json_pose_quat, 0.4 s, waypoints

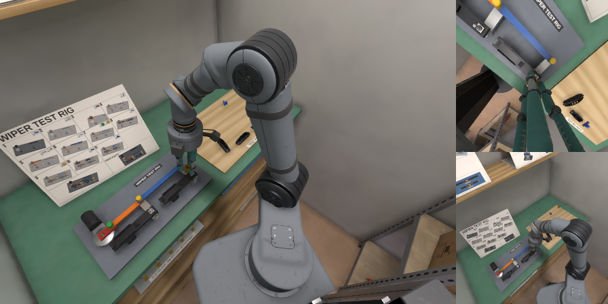R 432 138 128, -1 12 -99, 90 44 5, 26. Camera 10 143 731, 57 -21 -79, -35 -94 0
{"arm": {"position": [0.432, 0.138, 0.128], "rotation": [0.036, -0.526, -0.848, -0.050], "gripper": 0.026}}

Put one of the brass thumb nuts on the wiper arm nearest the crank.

{"arm": {"position": [0.361, 0.268, 0.143], "rotation": [0.061, -0.309, -0.946, -0.073], "gripper": 0.001}}
